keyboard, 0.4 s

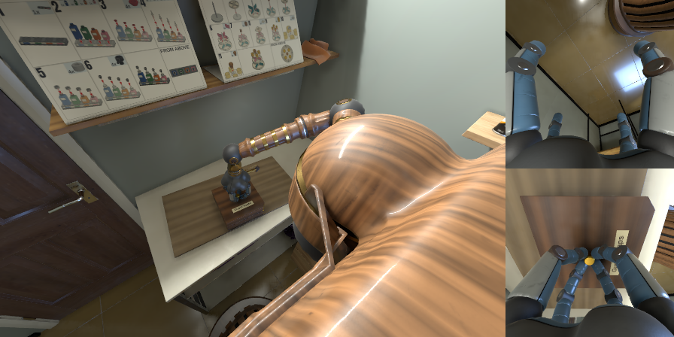R -74 757 519, 1 100 1, -30 1 -95, 17, tips 0 -18 180, 18 0 179, 0 18 180, -19 0 179. L -458 591 -491, 0 100 0, 68 0 73, 195, tips 0 110 179, 110 0 179, 0 -110 179, -110 0 179. Base. Head -47 47. Camera 855, 0 73 68, 100 0 0

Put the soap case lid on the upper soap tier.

R> r10 z6 thumb 0 -10 4 index 10 0 3 middle 1 12 4 ring -11 1 4
